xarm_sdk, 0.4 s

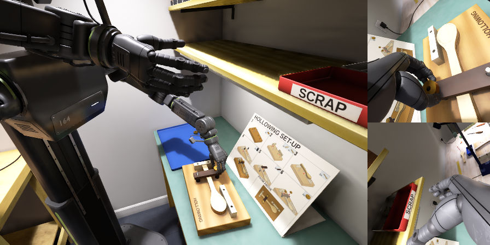R 515 -79 646, 74 65 -16, 59 -75 -30, 81, tips 13 -10 103, 18 89 104, 3 90 105, -11 90 102, -24 88 86. L 490 250 99, -2 2 -100, -77 64 2, 21, tips 14 -23 104, 20 -55 105, 5 -58 105, -8 -34 52, -17 -33 47. Base. Camera 620 -371 703, -34 80 -49, 93 35 -8
right.set_servo_cartesian([514.8, -78.6, 645.8, -118.5, -70.4, -21.7])
right.set_gripper_position(850)
right.move_thumb(12.5, -10.4, 103.3)
right.move_index(17.8, 89.0, 104.3)
right.move_middle(3.3, 89.6, 105.3)
right.move_ring(-10.6, 89.9, 102.2)
right.move_little(-23.6, 87.9, 85.8)
left.set_servo_cartesian([490.0, 250.3, 98.7, 178.6, 0.3, -129.6])
left.set_gripper_position(219)
left.move_thumb(13.6, -22.8, 104.1)
left.move_index(20.3, -54.7, 104.9)
left.move_middle(5.0, -57.6, 105.1)
left.move_ring(-8.4, -33.6, 52.3)
left.move_little(-17.3, -32.7, 47.1)
base.move(0.0, 0.0, 0.0)

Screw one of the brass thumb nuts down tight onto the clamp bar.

right.set_servo_cartesian([515.2, -80.6, 645.6, -118.3, -70.4, -21.9])
left.set_servo_cartesian([492.2, 251.7, 101.7, 180.3, -0.1, -174.9])
left.set_gripper_position(66)
left.move_thumb(13.3, -33.8, 100.9)
left.move_index(19.8, -51.3, 103.9)
left.move_middle(5.1, -51.8, 103.7)
left.move_ring(-8.4, -33.6, 50.0)
left.move_little(-17.3, -32.7, 44.4)
base.move(-0.1, -0.1, 0.0)
